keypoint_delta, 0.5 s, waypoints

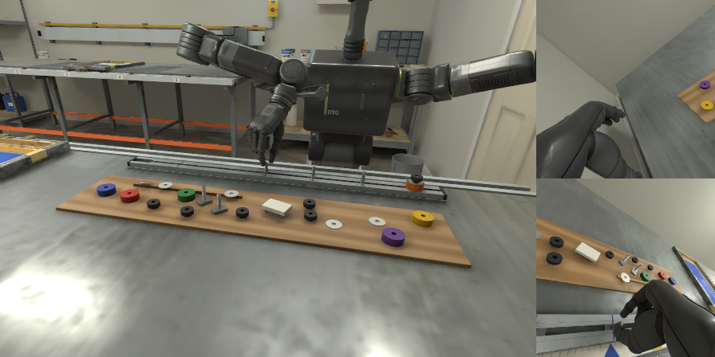R 3 286 727, -3 100 -3, -67 -4 -74, 6, tips 15 31 125, 16 61 126, 7 44 68, -10 41 60, -21 40 54. L 563 4 580, 0 100 0, 20 0 98, 96, tips 15 12 123, 21 -106 124, 4 -106 125, -13 -107 122, -28 -104 102. Base. Camera 337, 1 42 91, 100 -2 0

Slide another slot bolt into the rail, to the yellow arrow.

R448470449506500513502500491t500493500i499507500m500500503r500500504l500499505 L500500500500500500500500500 B500500500
